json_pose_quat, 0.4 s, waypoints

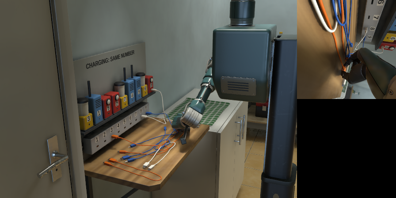R 359 -333 13, -9 -78 -62, 99 -12 0, 4, tips 15 33 124, 17 60 125, 7 44 68, -10 40 61, -21 40 54. Base. Camera -146 1043 625, 43 -85 -29, -90 -44 -3
{"arm": {"position": [0.359, -0.333, 0.013], "rotation": [0.292, 0.673, 0.596, -0.327], "gripper": 0.004, "thumb": [0.015, 0.033, 0.124], "index": [0.017, 0.060, 0.125], "middle": [0.007, 0.044, 0.068], "ring": [-0.010, 0.040, 0.061], "little": [-0.021, 0.040, 0.054]}, "base": [0.000, 0.000, 0.000]}

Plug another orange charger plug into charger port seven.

{"arm": {"position": [0.358, -0.332, 0.014], "rotation": [0.290, 0.672, 0.597, -0.328], "gripper": 0.000, "thumb": [0.017, 0.046, 0.120], "index": [0.018, 0.047, 0.121], "middle": [0.007, 0.044, 0.063], "ring": [-0.010, 0.041, 0.057], "little": [-0.021, 0.040, 0.052]}}
